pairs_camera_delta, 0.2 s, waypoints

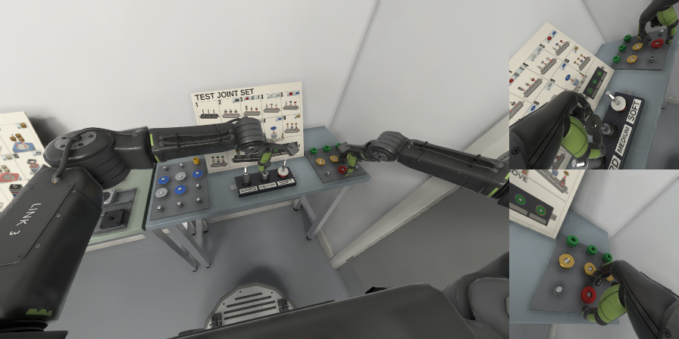R 354 -9 669, 1 67 74, 10 -74 66, 48, tips 15 16 125, 24 78 126, 6 78 126, -10 40 66, -22 39 59. L 41 -17 596, 1 67 74, -37 70 -62, 20, tips 17 -22 107, 17 -70 108, 6 -45 64, -10 -41 58, -22 -41 52. Base. Head -10 48. Camera 1330, 0 -67 -75

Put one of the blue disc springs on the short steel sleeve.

R: position x=+0 y=+0 z=+0 grip=+1 thumb thumb_x=+0 thumb_y=+0 thumb_z=+0 index index_x=+0 index_y=+1 index_z=+0 middle middle_x=+0 middle_y=+0 middle_z=+0 ring ring_x=+0 ring_y=+0 ring_z=+0 little little_x=+0 little_y=+0 little_z=+0 | L: position x=+1 y=+7 z=+8 grip=-15 thumb thumb_x=+0 thumb_y=-3 thumb_z=-1 index index_x=+1 index_y=+5 index_z=-1 middle middle_x=+0 middle_y=+0 middle_z=+0 ring ring_x=+0 ring_y=+0 ring_z=+0 little little_x=+1 little_y=+1 little_z=+0 | base forward=+0 left=+0 turn_left=+0.0
